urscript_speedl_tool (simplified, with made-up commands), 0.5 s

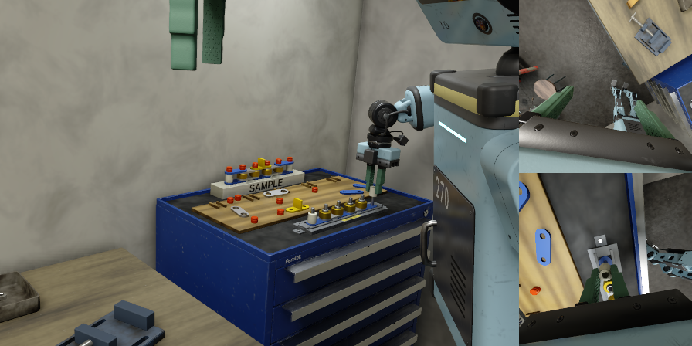R 341 393 1369, 0 100 0, 67 0 -74, 20. L -55 19 497, 0 100 0, 11 0 99, 110. Base. Camera 1418, 1 26 97, 100 -6 0

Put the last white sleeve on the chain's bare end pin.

right: speedl(in_tool([0.000, 0.000, 0.024, 0.00, 0.00, 0.00]), a=5)
right: rq_move(254)
left: speedl(in_tool([0.000, 0.000, 0.000, 0.00, 0.00, 0.00]), a=5)
left: rq_move(0)
set_base([0.000, 0.000, 0.000])
